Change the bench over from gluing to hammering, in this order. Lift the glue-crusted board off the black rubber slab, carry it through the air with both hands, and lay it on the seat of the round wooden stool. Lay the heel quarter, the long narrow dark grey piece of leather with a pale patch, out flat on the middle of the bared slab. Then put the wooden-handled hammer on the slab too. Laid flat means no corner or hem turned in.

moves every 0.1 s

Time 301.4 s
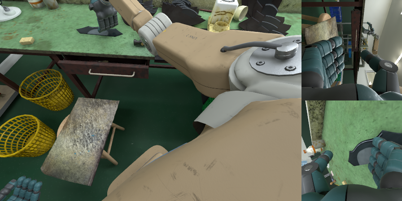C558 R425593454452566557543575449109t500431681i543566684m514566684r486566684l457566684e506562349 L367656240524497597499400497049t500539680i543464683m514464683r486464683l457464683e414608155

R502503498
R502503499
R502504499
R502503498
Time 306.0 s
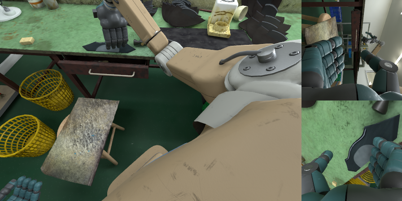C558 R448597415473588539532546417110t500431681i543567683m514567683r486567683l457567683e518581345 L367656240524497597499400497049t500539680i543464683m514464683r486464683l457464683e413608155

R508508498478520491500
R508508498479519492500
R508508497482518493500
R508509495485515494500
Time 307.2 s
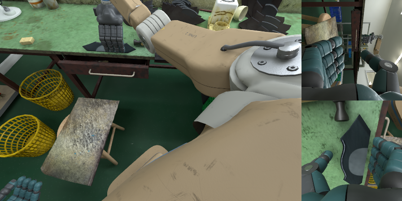C558 R453605412500600499493499400110t500431681i543567683m514567683r486567683l457567683e504560349 L367656240524497597499400497049t500539680i543464683m514464683r486464683l457464683e414608155

R501502499
R501502499500501500500
R501502499
R501502499
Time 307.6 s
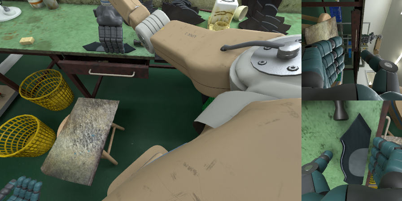C558 R453607412500600499492499400110t500431681i543567683m514567683r486567683l457567683e503560349 L367656240524497597499400497049t500539680i543464683m514464683r486464683l457464683e414608155

R501503498
R502504498
R502503499
R502503499
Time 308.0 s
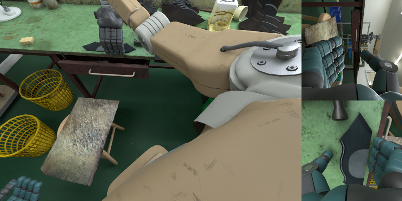C558 R453609412500600499492499400110t500431681i543567683m514567683r486567683l457567683e503561349 L367656240524497597499400497049t500539680i543464683m514464683r486464683l457464683e414608155

R502504499
R502499499
R502498499
hold
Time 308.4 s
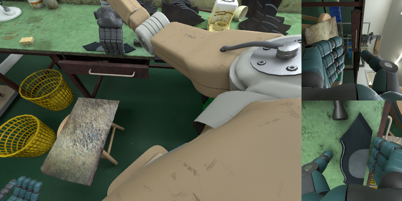C558 R452609412500600499492499400110t500431681i543567683m514567683r486567683l457567683e503561349 L367656240524497597499400497049t500539680i543464683m514464683r486464683l457464683e414608155

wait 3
Rt500499499
R502500499
R502502499
R502503499
R502504498
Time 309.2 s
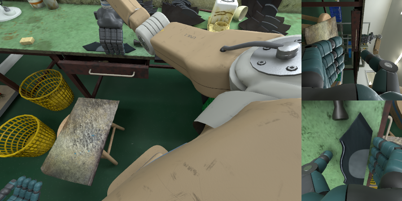C558 R452609412500600499492499400110t500431680i543567683m514567683r486567683l457567683e503561349 L367656240524497597499400497049t500539680i543464683m514464683r486464683l457464683e414608155

hold
hold
Rt500500501
R502503499
hold
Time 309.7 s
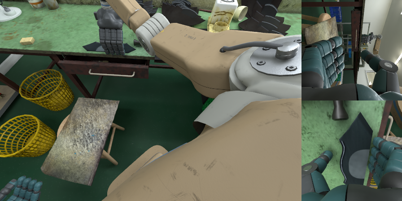C558 R452609412500600500492500400110t500431680i543567683m514567683r486567683l457567683e503562349 L367656240524497597499400497049t500539680i543464683m514464683r486464683l457464683e413608155

hold
R502504498
R502504498499500501500
R502504498500500500500
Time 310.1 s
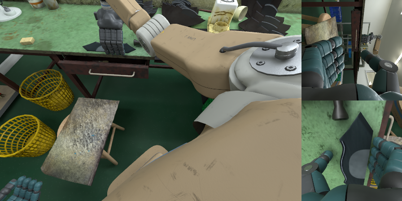C558 R452609412499600502492502400109t500431680i543567683m514567683r486567683l457567683e504562349 L367656240524497597499400497049t500539680i543464683m514464683r486464683l457464683e413608156

Rt500498500
R502503498
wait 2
Rt500504500i500495500m500495500r500495500l500495500
Rt500505500i500494500m500494500r500494500l500494500
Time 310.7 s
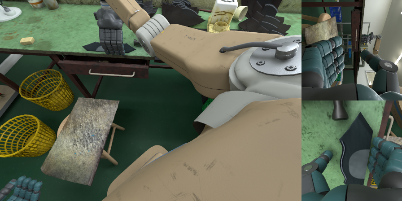C558 R452609412500600501492501400109t500431680i543566683m514566683r486566683l457566683e504562349 L367656240524497597499400497049t500539680i543464683m514464683r486464683l457464683e413608155

hold
R502504498t500505500i500499500m500499500r500499500l500494500
Rt500506500l500499500
hold
Rt500506500
Rt500506500
Rt500506501
Rt500507501
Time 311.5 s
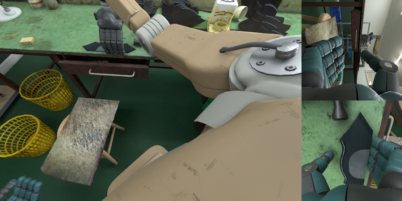C558 R452609412500600502492502400102t500436680i543564683m514564683r486564683l457564683e504562349 L367656240524497597499400497049t500539680i543464683m514464683r486464683l457464683e413608155

hold
R502503498
hold
R502504498
hold
Rt500501500
Rt500504501i500497501m500497501r500497501l500497501
Rt500509500i500495501m500495501r500495501l500495501
Rt500513500i500494501m500494501r500494501l500494501
hold
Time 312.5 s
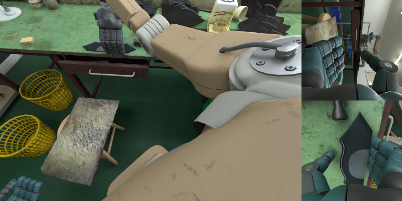C558 R452609412500600502492502400098t500439680i543563684m514563684r486563684l457563684e504563349 L367656240524497597499400497049t500539680i543464683m514464683r486464683l457464683e413608156

hold
R502504500
hold
hold
R502503500
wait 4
R502502500
R502501500t500504500
R502500500
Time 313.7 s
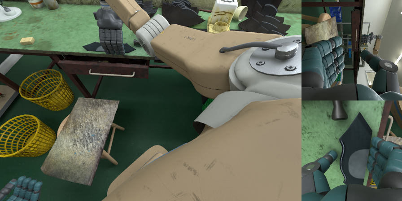C558 R452609412500600501492501400092t500445680i543563684m514563684r486562684l457562684e504563349 L367656240524497597499400497049t500539680i543464683m514464683r486464683l457464683e413608155

Rt500503500
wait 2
R502498500t500502500i500496500m500496500r500496500l500496500
R503496501t500499501i500497500m500497500r500497500l500497500
R503496504t500493501i500498500m500498500r500498500l500498500
R503497506t500491501i500499500m500499500r500499500l500499500
